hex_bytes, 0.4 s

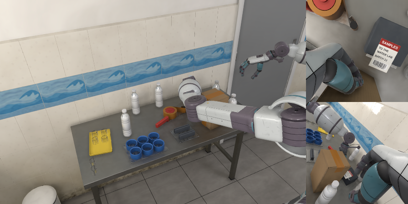R 607 778 1456, -25 97 6, -93 -26 26, 48, tips 21 24 153, 29 92 154, 6 92 155. L 329 1037 1481, 83 56 4, 56 -83 3, 0, tips 27 -52 152, 28 -67 155, 9 -55 81. Base. Camera 1942, -3 55 83, 100 5 0

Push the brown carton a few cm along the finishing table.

8008008008008008009A180080080080080080080080080079F81B82A80580880AFEB8037E27EA8058207EE8007FE81B800800800
